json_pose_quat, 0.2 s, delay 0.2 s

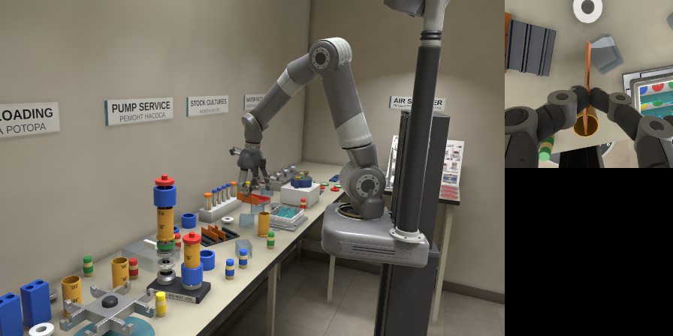R 472 -227 170, 10 -14 -99, -43 -90 9, 0, tips 0 -11 175, 30 95 176, 0 8 177, -30 95 176. Base. Camera 139 1222 595, 21 -95 -22, -97 -22 3
{"arm": {"position": [0.472, -0.227, 0.170], "rotation": [0.058, 0.973, -0.216, 0.063], "gripper": 0.000, "thumb": [0.000, -0.011, 0.175], "index": [0.030, 0.095, 0.176], "middle": [0.000, 0.008, 0.177], "ring": [-0.030, 0.095, 0.176]}, "base": [0.000, 0.000, 0.000]}

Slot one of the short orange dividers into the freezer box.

{"arm": {"position": [0.397, -0.316, 0.158], "rotation": [0.059, 0.983, -0.158, 0.076], "thumb": [0.000, 0.004, 0.168], "index": [0.030, 0.094, 0.176], "middle": [0.000, -0.016, 0.165], "ring": [-0.030, 0.094, 0.176]}}
